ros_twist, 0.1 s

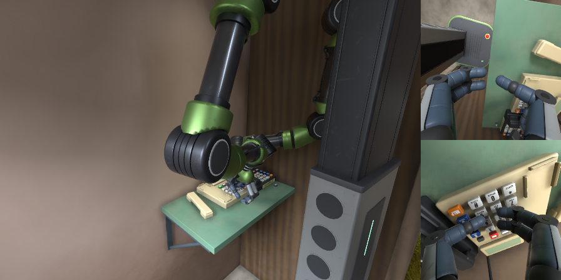R 387 -49 846, 19 16 -97, 11 98 18, 17, tips 0 -17 129, 12 17 131, -12 16 131. L 198 96 927, 0 0 -100, 99 15 0, 14, tips 0 16 130, 12 -15 131, -12 -14 130. Base. Camera -318 615 1392, 77 -56 -30, -59 -81 0

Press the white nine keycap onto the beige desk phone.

right_twist: {linear: {x: 0.000, y: 0.000, z: 0.000}, angular: {x: 0.00, y: 0.00, z: 0.00}}
right_gripper: {position: 0.020}
right_thumb: {thumb_x: 0.000, thumb_y: 0.000, thumb_z: 0.000}
right_index: {index_x: 0.000, index_y: 0.000, index_z: 0.000}
right_middle: {middle_x: 0.000, middle_y: 0.000, middle_z: 0.000}
left_twist: {linear: {x: 0.000, y: 0.000, z: 0.000}, angular: {x: 0.00, y: 0.00, z: 0.00}}
left_gripper: {position: 0.015}
left_thumb: {thumb_x: 0.000, thumb_y: 0.000, thumb_z: 0.000}
left_index: {index_x: 0.000, index_y: 0.000, index_z: 0.000}
left_middle: {middle_x: 0.000, middle_y: 0.000, middle_z: 0.000}
cmd_vel: {linear: {x: 0.000, y: 0.000}, angular: {z: 0.00}}
